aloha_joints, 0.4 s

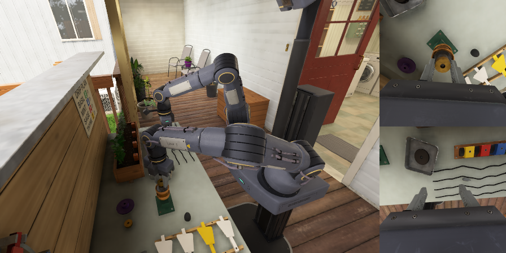R joints -52 51 -84 100 36 66 -37, 452 -254 191, 0 0 -100, -1 -100 0, 71. L joints -2 58 39 75 -52 76 -85, 535 14 139, 0 0 -100, -67 74 0, 33. Torso joints 569. Base. Camera 568 536 690, -26 -83 -50, -95 31 -3
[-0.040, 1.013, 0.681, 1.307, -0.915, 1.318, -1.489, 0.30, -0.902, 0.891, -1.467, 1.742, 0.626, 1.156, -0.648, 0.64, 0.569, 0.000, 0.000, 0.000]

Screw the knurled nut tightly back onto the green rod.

[0.023, 1.062, 0.814, 1.310, -1.022, 1.378, -2.334, 0.21, -0.903, 0.891, -1.468, 1.743, 0.626, 1.157, -0.648, 0.64, 0.569, 0.000, 0.000, 0.000]
